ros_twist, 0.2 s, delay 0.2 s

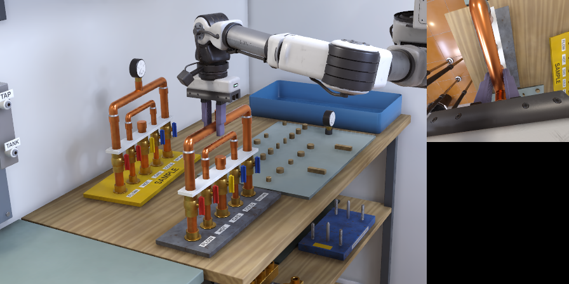R 623 261 236, 0 4 -100, 100 0 0, 21. Base. Camera -157 1541 756, 49 -80 -34, -86 -51 -4

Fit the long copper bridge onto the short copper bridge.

twist: {linear: {x: 0.000, y: 0.000, z: 0.000}, angular: {x: 0.00, y: 0.00, z: 0.00}}
gripper: {position: 0.033}
cmd_vel: {linear: {x: 0.000, y: 0.000}, angular: {z: 0.00}}
